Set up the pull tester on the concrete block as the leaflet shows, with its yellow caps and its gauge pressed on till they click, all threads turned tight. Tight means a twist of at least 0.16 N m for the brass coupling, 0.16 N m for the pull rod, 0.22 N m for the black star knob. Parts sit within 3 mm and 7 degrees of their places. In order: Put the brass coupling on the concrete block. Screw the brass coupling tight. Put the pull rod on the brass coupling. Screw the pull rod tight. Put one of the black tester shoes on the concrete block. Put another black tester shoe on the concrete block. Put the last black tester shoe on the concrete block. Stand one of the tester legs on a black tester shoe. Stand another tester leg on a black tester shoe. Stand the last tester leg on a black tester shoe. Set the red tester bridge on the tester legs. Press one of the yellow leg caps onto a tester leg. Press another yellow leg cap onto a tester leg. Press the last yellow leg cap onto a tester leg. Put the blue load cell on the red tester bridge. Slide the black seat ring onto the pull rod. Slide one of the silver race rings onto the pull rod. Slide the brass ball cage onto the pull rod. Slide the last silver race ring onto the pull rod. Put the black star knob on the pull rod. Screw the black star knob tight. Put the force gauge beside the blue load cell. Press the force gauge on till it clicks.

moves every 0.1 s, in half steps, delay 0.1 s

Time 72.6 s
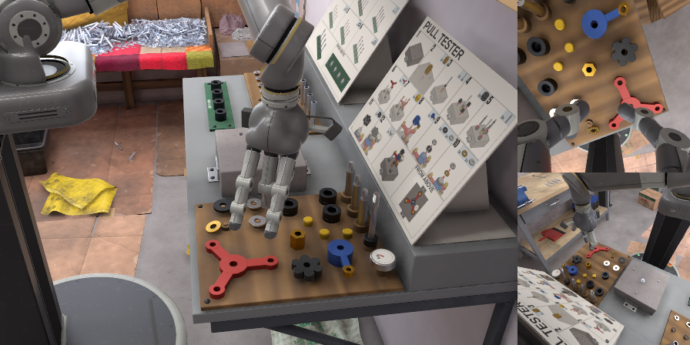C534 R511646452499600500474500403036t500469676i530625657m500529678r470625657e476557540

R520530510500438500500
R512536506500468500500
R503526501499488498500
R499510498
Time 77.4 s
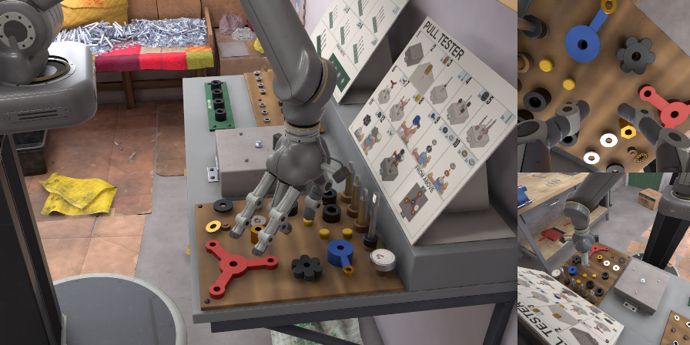C534 R520664456500600500426500433036t500469676i530625657m500529678r470625657e467530508

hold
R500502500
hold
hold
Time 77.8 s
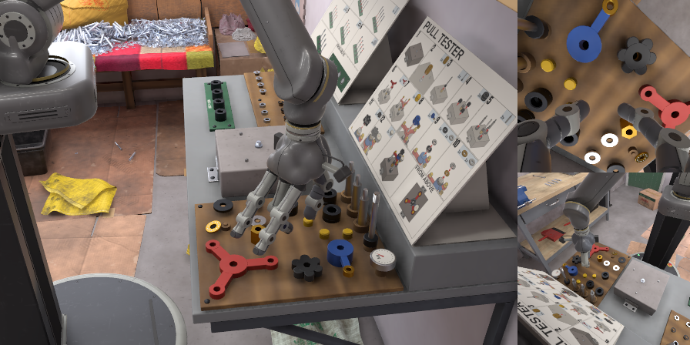C534 R520664456500600500426500433036t500469676i530625657m500529678r470625657e467530508

hold
R479496502500496500500
R452492506500492500500
R425486510500486500500
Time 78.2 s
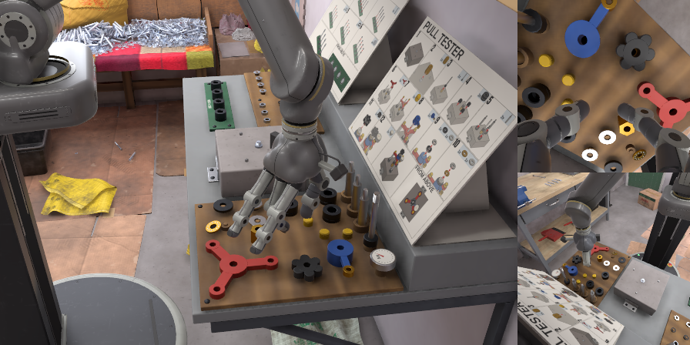C534 R515663457500600499428499431036t500469676i530625657m500529678r470625657e465527508

R415486512503484501500
R435504509503488501500
R463522502500494500500
R487522500
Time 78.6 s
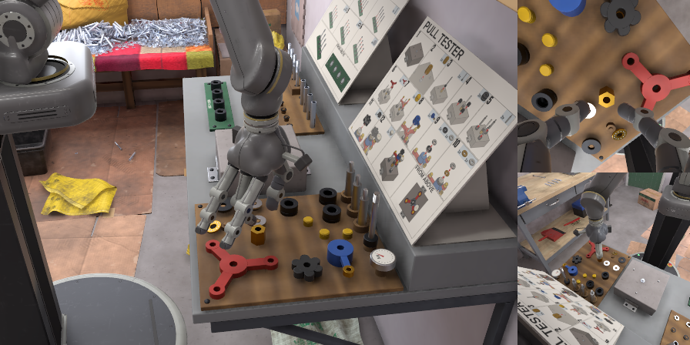C534 R501663460500600500435500424036t500469676i530625657m500529678r470625657e458520507

hold
R497502499501500502500
hold
hold
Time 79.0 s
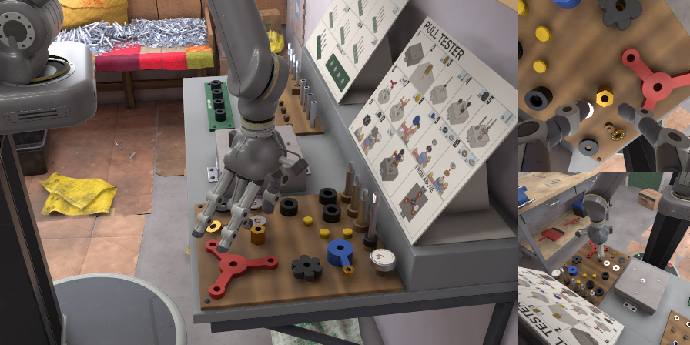C534 R501664460499600500435500424036t500469676i530625657m500529678r470625657e459520507

hold
hold
R499522494
R500540491
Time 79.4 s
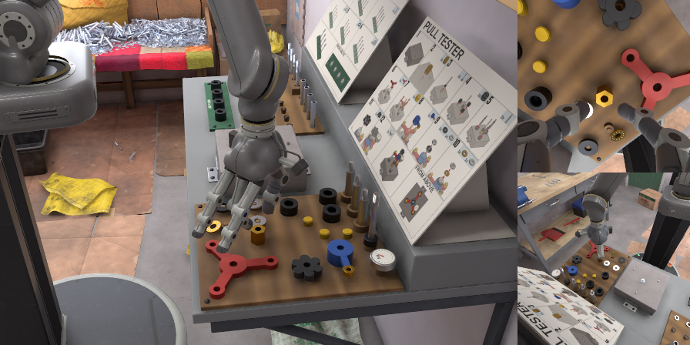C534 R501665460500600500435500424036t500469676i530625657m500529678r470625657e459520507

R500544491
R498538496t500504500m500495500
R497524499t500505500m500494500
R497508499499498498500
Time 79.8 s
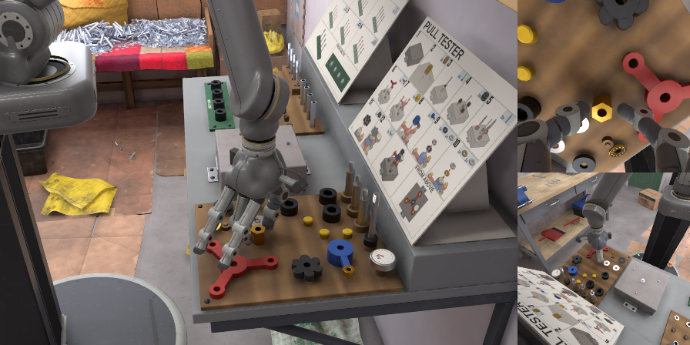C534 R501673459499600500435500424033t500470676i530625657m500527678r470625657e464526504

R499502498t500505500m500494500
R499500498500500500500t500505500m500494500
Rt500500501m500494500
Rt500502499m500496498
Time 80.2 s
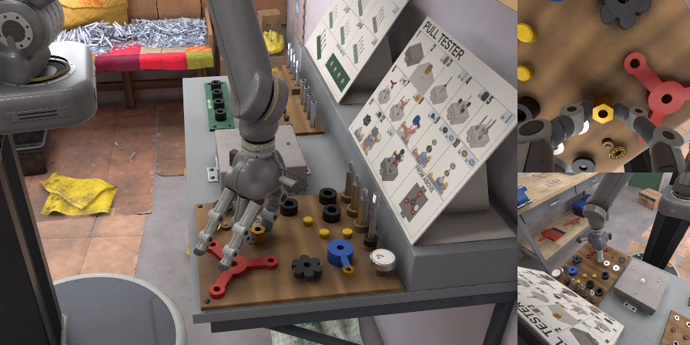C534 R501673459499600500435499424023t500475676i530625657m500521679r470625657e464526504

Rt500508497i500495504m500488495r500495504
Rt500514495i500493506m500481492r500493506
Rt500515494i500493506m500479491r500493506
Rt500515495i500492506m500478491r500492506
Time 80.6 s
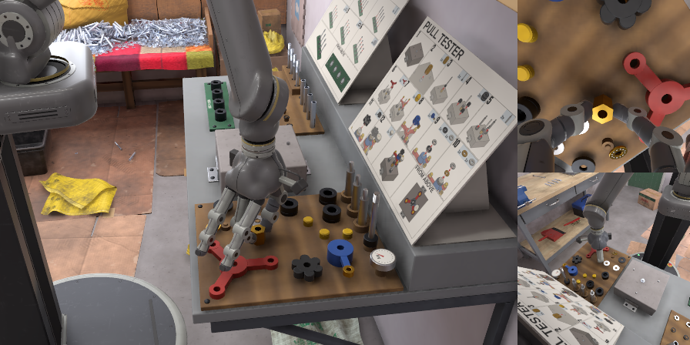C534 R501674459499600500435499424020t500476675i530619662m500520678r470619662e464526504

R499498498i500492506r500492506
R499482498500498500500i500492506r500492506
R497462504500490500500i500492505r500492505
R498450523500464500500i500492505r500492505
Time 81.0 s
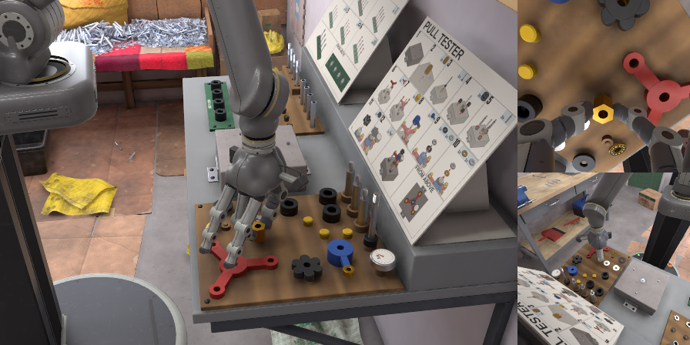C534 R501670459499600500437499423020t500476675i530611668m500520678r470611668e463525504

R499450543500438500500i500492505r500492505
R500460555501420502500i500492505r500492505
R501472562501412502500
R499476563501410502500
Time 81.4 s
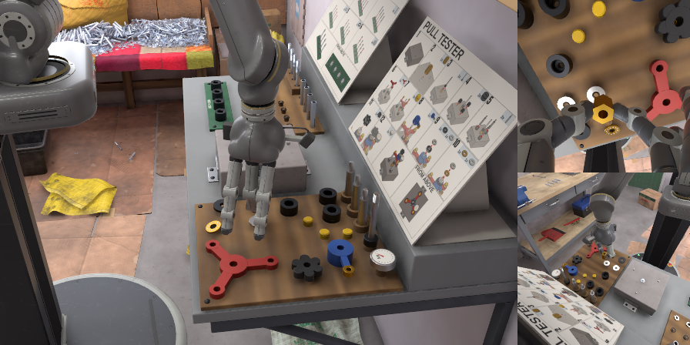C534 R501660470500600499483499401020t500476675i530602674m500520678r470602674e454515507

R499476563502408499500
R499476563502410499500
R498476561501410502500
R499476563501410502500
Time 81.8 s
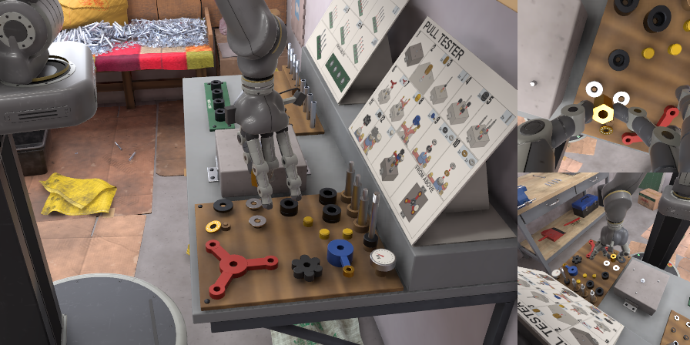C534 R501655484500600499552499415020t500476675i530599675m500520678r470599675e445509508

R499478563501410502500
R499476563501410502500
R499476563503410501500
R499476563502410499500
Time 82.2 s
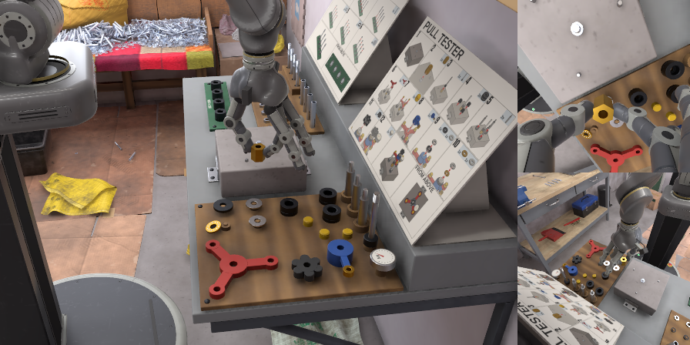C534 R501648501500600499598500478020t500476675i530599675m500520678r470599675e437504509

R498476561500410500500
R499476563501410502500
R499478563501410502500
R498478561500412500500
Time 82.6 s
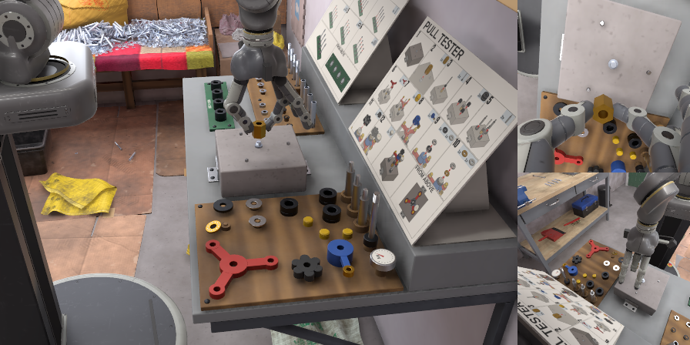C534 R501643514500600499592500540020t500476675i530599675m500520678r470599675e434502509

R498482555502420499500
R499502538503444501500
R501520520501468502500
R501520506
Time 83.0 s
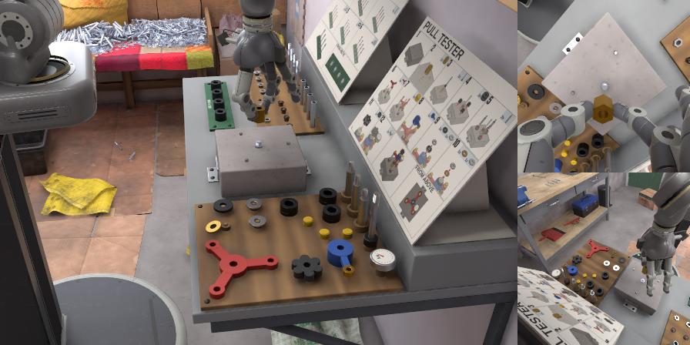C534 R501642525500600500559500580020t500476675i530599675m500520678r470599675e432501510

R498508501502498499500
hold
hold
hold
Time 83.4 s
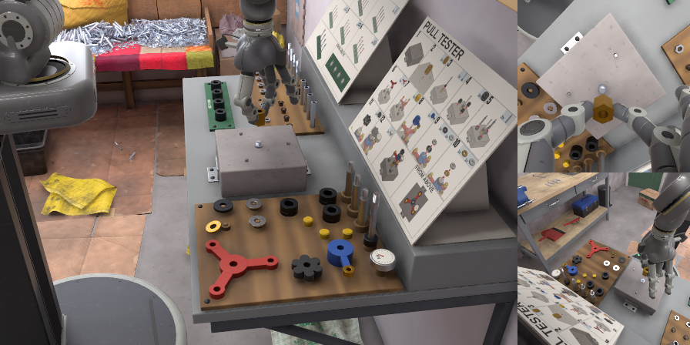C534 R501644525500600500557500582020t500476675i530599675m500520678r470599675e434502510

hold
R498520496
R496540495501500497500
R496548495
